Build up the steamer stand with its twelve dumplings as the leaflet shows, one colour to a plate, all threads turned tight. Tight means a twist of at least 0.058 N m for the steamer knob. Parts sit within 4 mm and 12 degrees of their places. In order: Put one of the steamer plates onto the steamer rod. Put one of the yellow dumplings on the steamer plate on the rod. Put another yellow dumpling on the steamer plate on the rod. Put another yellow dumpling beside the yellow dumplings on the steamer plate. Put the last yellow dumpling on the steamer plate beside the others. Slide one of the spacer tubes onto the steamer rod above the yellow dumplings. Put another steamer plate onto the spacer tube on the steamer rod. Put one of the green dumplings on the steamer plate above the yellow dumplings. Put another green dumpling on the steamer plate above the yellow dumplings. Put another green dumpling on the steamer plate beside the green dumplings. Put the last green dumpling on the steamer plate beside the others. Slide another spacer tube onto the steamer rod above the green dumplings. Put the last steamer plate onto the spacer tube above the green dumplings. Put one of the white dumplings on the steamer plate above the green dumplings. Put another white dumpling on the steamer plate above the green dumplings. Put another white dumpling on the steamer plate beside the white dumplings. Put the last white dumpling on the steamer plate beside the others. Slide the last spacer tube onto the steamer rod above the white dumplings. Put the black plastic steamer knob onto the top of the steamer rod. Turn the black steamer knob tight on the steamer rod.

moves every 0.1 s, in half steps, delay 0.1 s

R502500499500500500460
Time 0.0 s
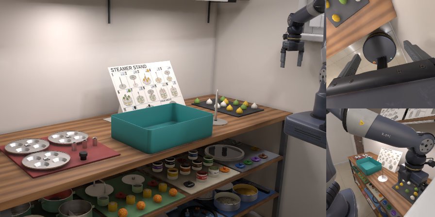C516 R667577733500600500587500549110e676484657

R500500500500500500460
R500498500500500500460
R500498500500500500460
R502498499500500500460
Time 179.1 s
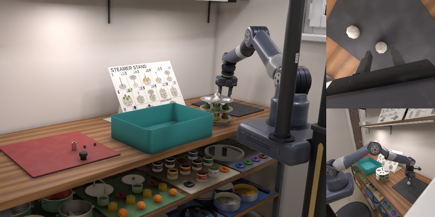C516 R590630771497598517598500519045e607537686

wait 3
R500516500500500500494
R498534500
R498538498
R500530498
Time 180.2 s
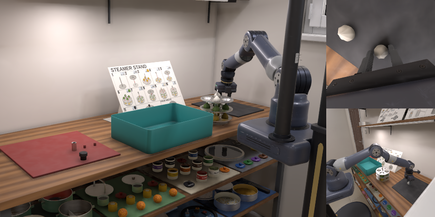C516 R590639771497598517598500519039e607542688

R500498498500500500489
hold
hold
hold
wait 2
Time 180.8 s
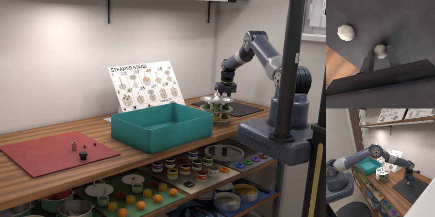C516 R590639771497598517598500519032e607542688

hold
hold
R499474496
R495448489
R482432467500496500500
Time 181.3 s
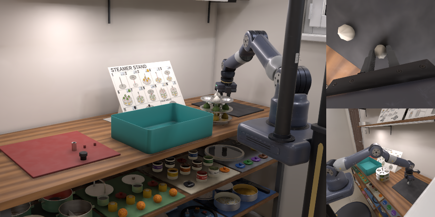C516 R590637771497599517598500519029e607541687

R470434441500490500500
R460434426500486500500
R457442419500482500500
R453446417500478500500
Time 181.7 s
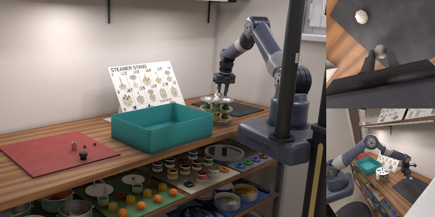C516 R584623760496598517597500526029e604524679

R455450417500478500500
R456452413498476500500
R454456413498476500500
R454458411498476502500
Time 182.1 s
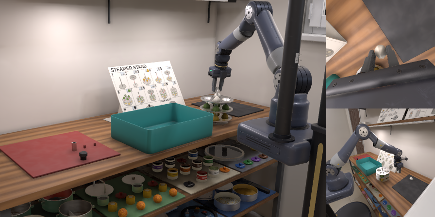C516 R573612741493598516591500542029e601508665

R454460409498478502500
R455468407500478500500
R459478405500480500500
R467490406498484500500
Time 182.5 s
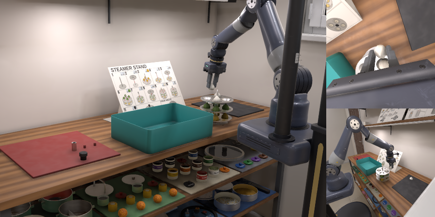C516 R563604722490598515582500557029e600498651

R475504420498490500500
R484514439
R494516459
R499510478
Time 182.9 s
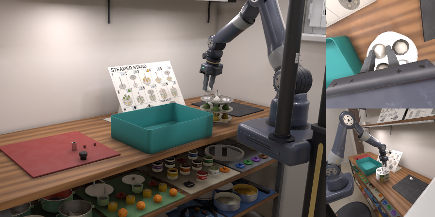C516 R557604704489598514577500564029e598493642

R501502492
hold
hold
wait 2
R502500500
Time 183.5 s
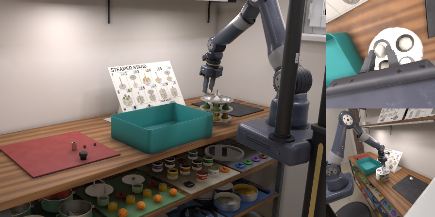C516 R557606701489599513577500564029e598492641

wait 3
R504512501
R504526501
R502528500
R502522498
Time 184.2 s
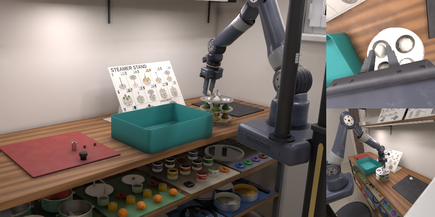C516 R557609702489599513577500564029e597493643

R502514498
R502508498500500500512
hold
hold
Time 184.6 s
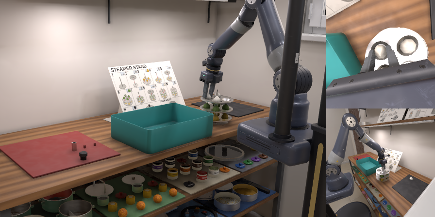C516 R557613702489599513577500564029e596495645

hold
hold
hold
R505476497
R508452499
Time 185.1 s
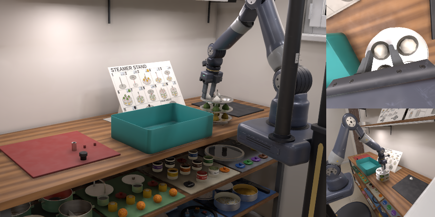C516 R557613702489599513577500564041e596495645

R513446524502498502500
R516452557503498505500
R521474584505498505500
R521498596507496505500
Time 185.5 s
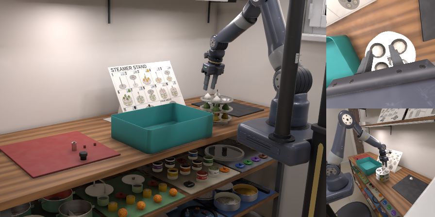C516 R559602707487598514577501564041e600492642

R521516598507496505500
R520522600509496507505
R518528600509496507500
R519532598509496507500
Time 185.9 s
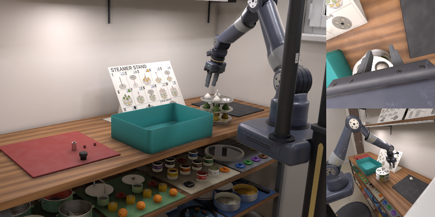C516 R564604729482597519575501567044e601499655

R519536594509496507500
R517538591509496507500
R517540591509496507500
R515542591509496507500
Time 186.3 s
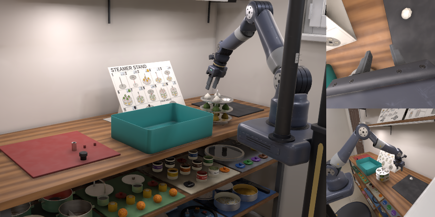C516 R567612750477594524572501569046e603512669

R513544591509496507500
R510544588509498507500
R507542580507498507500
R502538569505498505500
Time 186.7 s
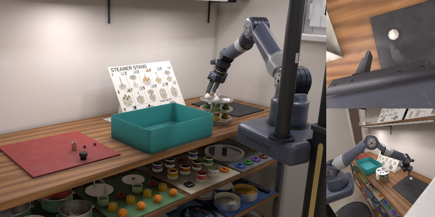C516 R570622771471592528570500571046e605529682

R500530557
R499518538504500503500
R499508518
hold
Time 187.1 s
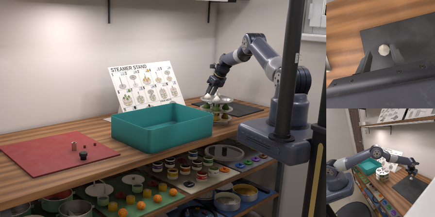C516 R570629784469590530570500572046e605546689

hold
hold
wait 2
R498498500
hold
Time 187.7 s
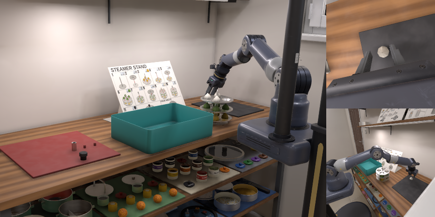C516 R570629784468590530570500572046e606547689

R500498498
hold
hold
R502516498500500500494
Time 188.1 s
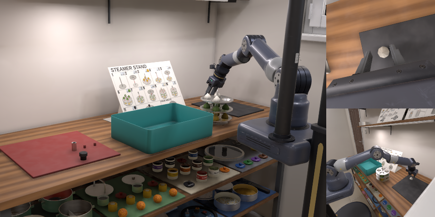C516 R570629784468590530570500572046e605547689

R502536500
R502538500
R500530498
R500516498
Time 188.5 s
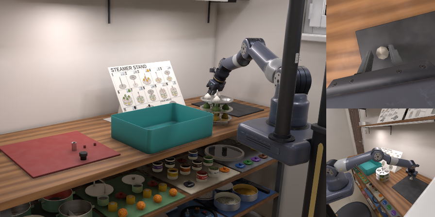C516 R570636785468590530570500572040e605551690

R500510498
hold
hold
R500498498500500500488
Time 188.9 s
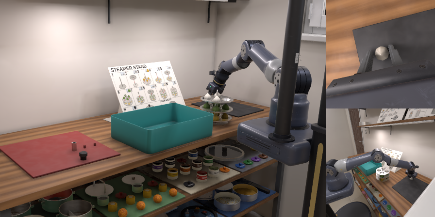C516 R570638785468590530570500572040e605553691

hold
hold
hold
hold
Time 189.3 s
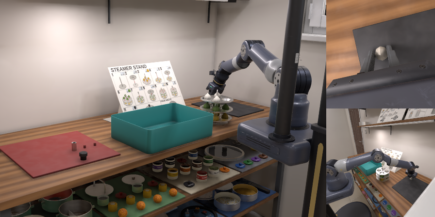C516 R570638784468590530570500572031e605553691

hold
R503474492
R504452482
R508440457
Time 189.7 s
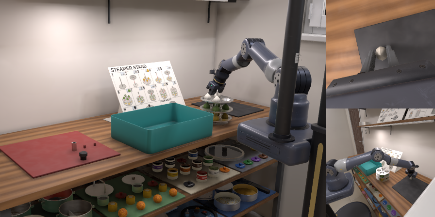C516 R570635784468590530570500572029e605551690

R512444429500498500500
R514442413
R515448409500498500500
R515452407
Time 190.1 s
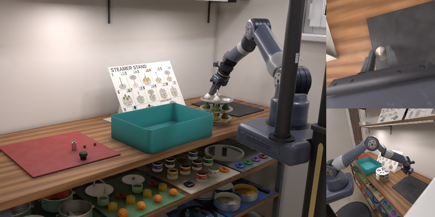C516 R573623768468590531569500572029e607528682

R517452405498498500500
R518454404498496500500
R518458404
R516462401
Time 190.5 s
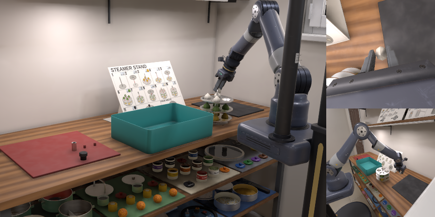C516 R577613747467590530568500574029e609509668

R516462401500498500500
R516464399500496500500
R516468399
R514474399498498500500
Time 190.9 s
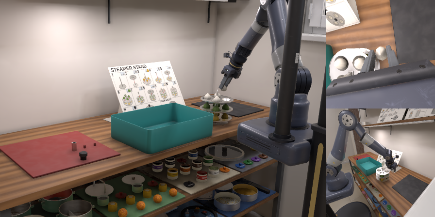C516 R580605725467590530566500575029e612495652

R510480400498498500500
R503492406
R495504419498498500500
R487514446
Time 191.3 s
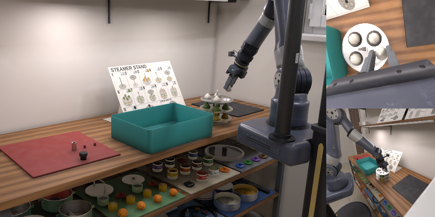C516 R582602706467590529566500575029e615486635

R484520471
R490514488
hold
hold
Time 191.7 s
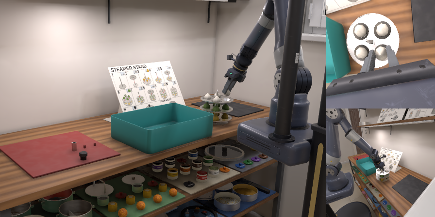C516 R579605698467590528565500576029e614486633

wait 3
R502500502
hold
hold
R500500498
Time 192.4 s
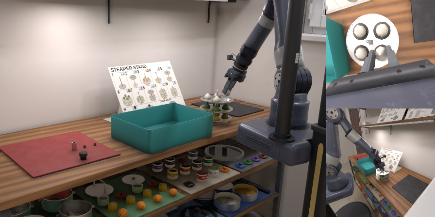C516 R579605698467590528565500576029e614486633

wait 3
R500514498
R500526498
R500528500
R500524500
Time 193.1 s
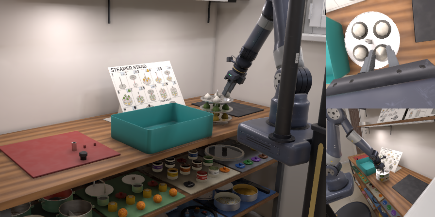C516 R579608698467590528565500576029e613487635

R502516498
R502508498500500500512
hold
hold
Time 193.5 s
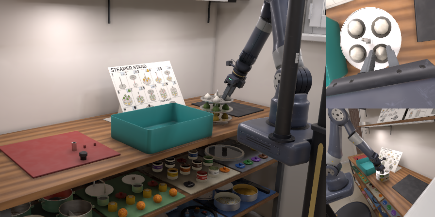C516 R579612698467590528565500576030e612488639

hold
hold
hold
R509476491
R511454481
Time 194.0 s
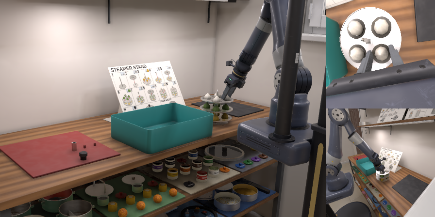C516 R579612698467590528565500576041e612488639

R489446460
R459450444
R436460435500498500500
R423472433500496502500
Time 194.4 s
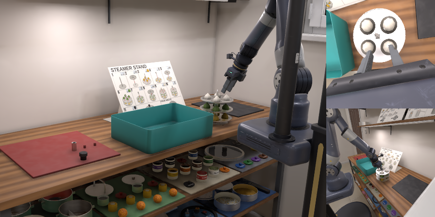C516 R577603692467590528565500576041e615483625

R416480434502492502500
R414486435502490502490
R414490437499490504500
R410494437499488504500
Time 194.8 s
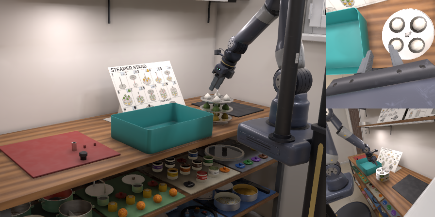C516 R558597676465589528561499579036e613482616

R410496437501486504500
R410498439501486504500
R410500439501486504500
R412504439501486504500
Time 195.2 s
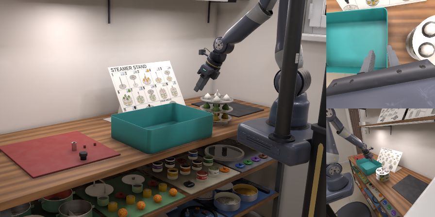C516 R541596664461588526555500584031e608482614

R409506441501484504500
R407506441499484504500
R409508441499484504500
R408510439501484506500
